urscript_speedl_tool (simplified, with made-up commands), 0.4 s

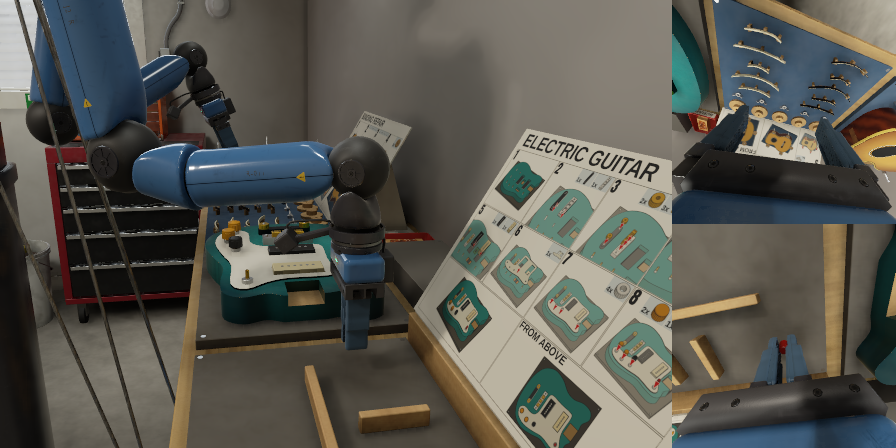R 29 344 652, 0 100 0, -20 0 98, 12. L -248 204 1314, 35 93 12, -33 0 94, 94. Base. Camera 1260, 0 28 96, 100 -1 0

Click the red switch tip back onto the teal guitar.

right: speedl(in_tool([0.061, 0.087, -0.169, 0.00, 0.00, 0.00]), a=5)
right: rq_move(236)
left: speedl(in_tool([0.000, 0.000, 0.000, 0.00, 0.00, 0.00]), a=5)
left: rq_move(0)
set_base([0.000, 0.000, 0.000])
